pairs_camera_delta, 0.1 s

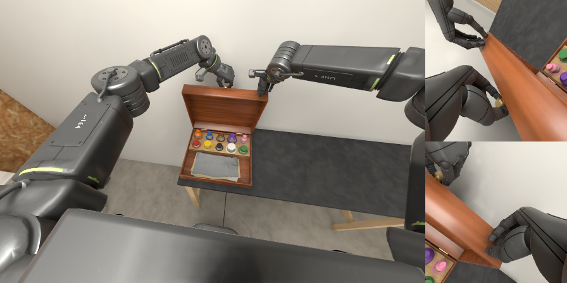R 196 -197 581, 0 57 82, 15 -82 56, 6, tips 12 30 105, 18 49 106, 3 48 105, -11 49 102, -23 50 92. L 58 -247 638, 6 22 97, -99 -12 9, 7, tips 13 -25 104, 13 -52 106, 5 -37 56, -9 -34 51, -18 -33 45. Base. Head 8 55. Camera 1574, 0 -57 -82

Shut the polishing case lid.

R: position x=+1 y=+2 z=+3 rotation rx=-0.3 ry=+0.2 rz=-0.1 grip=+1 thumb thumb_x=+0 thumb_y=-1 thumb_z=+0 index index_x=-1 index_y=+1 index_z=+0 middle middle_x=+0 middle_y=+0 middle_z=+1 ring ring_x=+0 ring_y=+0 ring_z=+0 little little_x=+0 little_y=+0 little_z=+0 | L: position x=+0 y=+0 z=+1 rotation rx=+0.0 ry=-0.1 rz=+0.0 grip=-7 thumb thumb_x=+3 thumb_y=-29 thumb_z=-14 index index_x=+7 index_y=+33 index_z=-18 middle middle_x=+0 middle_y=+0 middle_z=-2 ring ring_x=+0 ring_y=+0 ring_z=-2 little little_x=+0 little_y=+0 little_z=-2 | base forward=+0 left=+0 turn_left=+0.0
